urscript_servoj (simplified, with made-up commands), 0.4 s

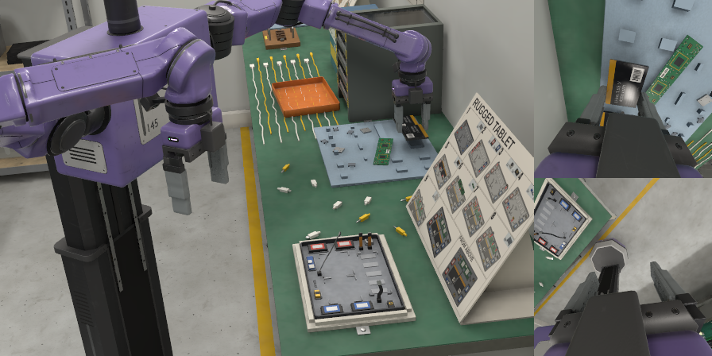R joints 153 66 48 128 -26 -110 89, 370 -247 333, 0 0 -100, 0 -100 0, 94. L joints 76 90 80 75 -61 -79 -51, 384 655 61, 0 0 -100, -84 -55 0, 57. Torso joints 814. Base. Camera 1003 -1065 882, -47 75 -46, 87 49 -8
right: servoj([2.6748, 1.1523, 0.8372, 2.2416, -0.4533, -1.9278, 1.5576])
right: rq_move(0)
left: servoj([1.3315, 1.5746, 1.3933, 1.3046, -1.0639, -1.3815, -0.8916])
left: rq_move(99)
set_torso([0.814])
set_base([0.000, 0.000, 0.0000])

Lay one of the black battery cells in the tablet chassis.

right: servoj([2.6742, 1.1516, 0.8376, 2.2412, -0.4536, -1.9269, 1.5574])
left: servoj([1.3847, 1.6487, 1.4090, 1.7636, -1.2031, -1.4583, -0.4485])
left: rq_move(111)
set_base([0.000, 0.000, 0.0001])
